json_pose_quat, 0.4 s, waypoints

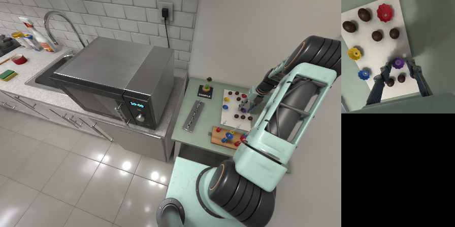R 582 -200 36, 0 -1 -100, -2 -100 1, 50. Camera -14 155 722, 51 15 -85, 29 -96 0
{"arm": {"position": [0.582, -0.200, 0.036], "rotation": [0.003, 1.000, -0.010, 0.002], "gripper": 0.050}}

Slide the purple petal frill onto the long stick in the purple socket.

{"arm": {"position": [0.582, -0.199, 0.034], "gripper": 0.036}}
